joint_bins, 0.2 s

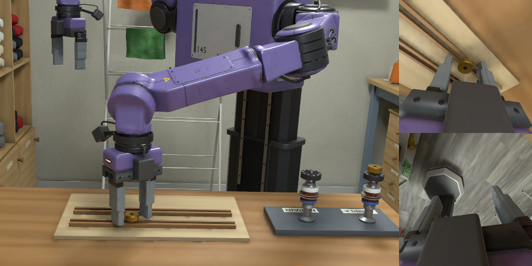R joints 170 -16 -24 131 41 -57 -25, 362 -340 219, 0 0 -100, 0 -100 0, 94. L joints 85 32 77 62 -60 -89 137, 622 235 31, 0 0 -100, 99 -16 0, 48. Torso joints 761. Base. Camera 1221 926 420, -72 -65 -25, -68 73 5

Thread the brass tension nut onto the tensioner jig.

128 128 128 128 128 128 128 255 128 128 128 128 128 128 128 23 128 128 128 128
